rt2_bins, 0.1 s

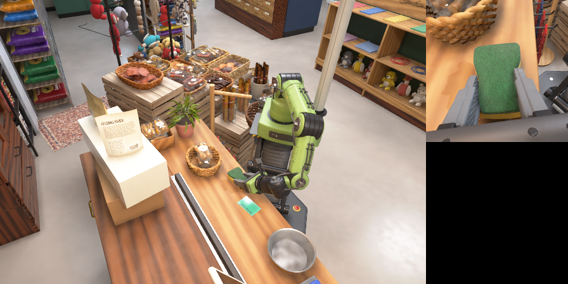R 360 -113 886, -47 -71 -53, -84 54 3, 45. Camera 1208 31 1815, -73 -23 -65, -30 95 0

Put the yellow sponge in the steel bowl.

0 137 119 128 128 128 128 136
